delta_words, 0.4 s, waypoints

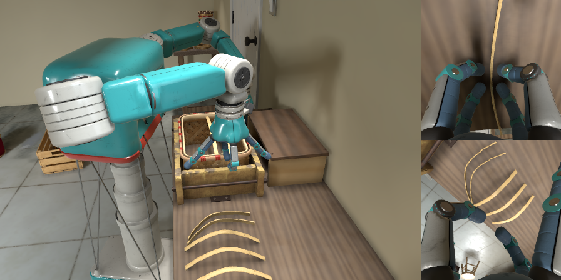R 30 400 594, -1 100 1, 18 1 -98, 21, tips 0 -17 111, 92 0 112, 0 17 111, -95 0 110. L 126 611 1254, -1 100 0, -71 -1 -70, 25, tips 0 19 123, 20 0 123, 0 -19 123, -19 0 123. Base. Camera 628, -2 49 87, 100 3 0

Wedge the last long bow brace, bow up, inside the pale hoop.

R right 0 tipaway 0 close 1t500500500i504500496m500499500r499500499 L left 1 down 6 near 1 open 1t500500500i500500500m500500500r500500500 B500500500
